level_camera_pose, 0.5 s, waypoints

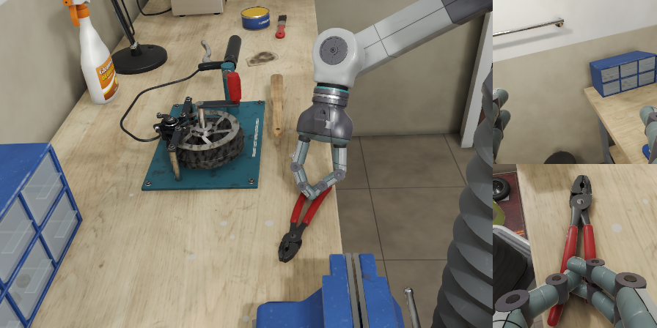R 65 540 624, -24 82 -52, -95 -10 29, 0, tips 0 -2 141, 12 0 145, -12 0 145. L 78 266 63, -96 12 24, 27 25 93, 126, tips 0 75 145, 12 -74 147, -12 -74 147. Camera 565, -5 60 80, 100 9 0
R516635406476582448405490529000t500500500i500500500m500500500 L520566266404512524527525593126t500500500i500500500m500500500

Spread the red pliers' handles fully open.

Rt500523485i500479487m500480488 L520566265404512524527525593126
